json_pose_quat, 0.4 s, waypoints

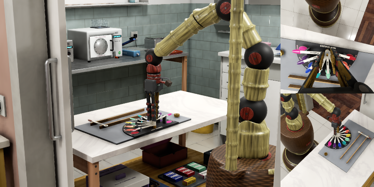R 458 164 73, 0 0 -100, -31 95 0, 25. Camera -992 1401 648, 76 -61 -24, -63 -78 -1
{"arm": {"position": [0.458, 0.164, 0.073], "rotation": [0.000, 0.156, -0.988, -0.001], "gripper": 0.025}}

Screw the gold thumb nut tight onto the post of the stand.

{"arm": {"position": [0.460, 0.158, 0.100], "rotation": [0.001, 0.184, -0.983, 0.000], "gripper": 0.043}}
